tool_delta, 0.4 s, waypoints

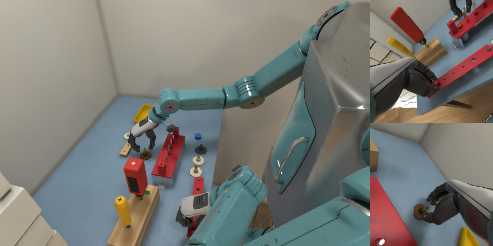R -156 606 591, 0 100 0, -99 0 -10, 32, tips 15 23 124, 24 70 125, 6 70 125. L 26 594 295, 0 100 0, 100 0 -8, 7, tips 15 -36 124, 24 -58 126, 6 -59 125. Base. Camera 657, 0 63 77, 100 0 0

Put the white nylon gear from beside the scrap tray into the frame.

R488505415501500504501t500499500i500500500m500500500 L500500500500500500493t503486495i498510496m500503498
